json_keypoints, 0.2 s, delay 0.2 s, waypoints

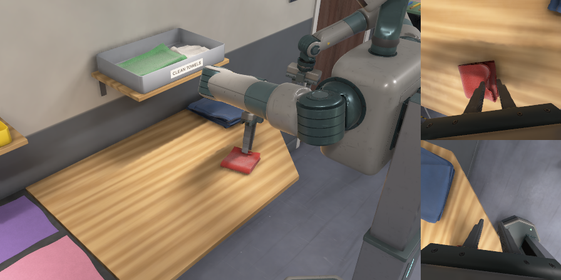R 470 -346 172, 8 1 -100, -98 -21 -8, 42. L 530 -100 44, -6 23 -97, 27 -93 -24, 34. Base. Camera -299 1010 1015, 56 -61 -56, -73 -68 0
{"right": {"points": [460.6, -347.8, 291.4, 499.9, -339.6, 174.2, 439.4, -352.5, 169.4]}, "left": {"points": [537.7, -128.1, 160.5, 537.5, -125.5, 37.5, 522.9, -75.3, 50.4]}, "base": [0.0, 0.0, 0.000]}

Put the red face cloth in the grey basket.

{"right": {"points": [460.4, -347.5, 291.4, 500.3, -339.2, 174.3, 439.1, -352.5, 169.3]}, "left": {"points": [532.9, -108.2, 192.8, 538.2, -124.3, 71.2, 523.6, -74.2, 75.1]}, "base": [0.0, -0.4, -0.001]}
